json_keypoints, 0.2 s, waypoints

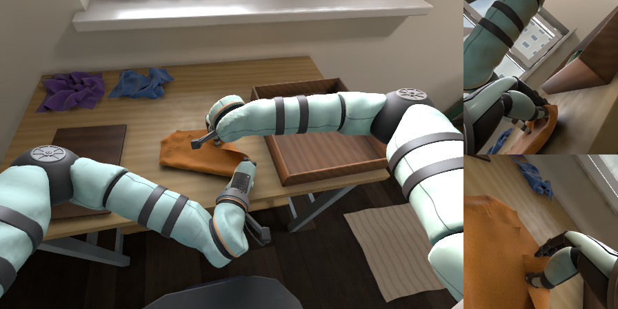R 561 -55 15, 0 0 -100, 99 14 0, 29, tips 13 18 104, 18 59 105, 3 60 105. L 432 -122 39, 56 -26 -79, -71 34 -61, 0, tips 13 -35 105, 20 -42 105, 4 -38 105. Base. Camera 200 -16 490, 53 -14 -84, -18 -98 5
{"right": {"points": [561.7, -54.6, 134.6, 537.1, -58.1, 14.7, 585.9, -51.4, 14.6], "thumb": [12.8, 17.5, 104.3], "index": [17.8, 58.8, 105.2], "middle": [3.2, 59.9, 105.0]}, "left": {"points": [365.4, -90.5, 133.7, 425.1, -118.5, 32.9, 439.3, -125.2, 45.2], "thumb": [12.7, -35.1, 105.3], "index": [19.6, -41.6, 105.4], "middle": [4.3, -38.3, 104.9]}, "base": [0.0, 0.0, 0.000]}

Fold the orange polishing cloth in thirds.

{"right": {"points": [561.7, -54.6, 134.6, 540.6, -57.6, 14.7, 582.3, -51.9, 14.6], "thumb": [12.7, 21.5, 104.3], "index": [17.8, 53.8, 105.2], "middle": [3.3, 54.9, 105.0]}, "left": {"points": [365.6, -90.4, 133.5, 425.0, -118.2, 32.5, 439.6, -125.1, 45.1], "thumb": [14.1, -50.7, 99.3], "index": [17.0, -32.3, 101.7], "middle": [4.3, -34.0, 102.5]}}
